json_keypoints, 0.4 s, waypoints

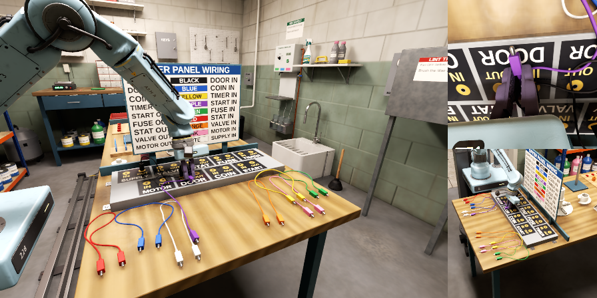R 592 12 46, 3 -25 -97, -99 -13 0, 11. Base. Camera 445 -574 358, 40 85 -35, 91 -42 1
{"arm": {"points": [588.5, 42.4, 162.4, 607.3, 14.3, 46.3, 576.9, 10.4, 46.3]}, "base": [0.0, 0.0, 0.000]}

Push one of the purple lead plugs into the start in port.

{"arm": {"points": [588.9, 43.2, 193.2, 602.5, 14.3, 77.1, 582.7, 11.7, 77.1]}, "base": [0.0, 0.2, 0.000]}
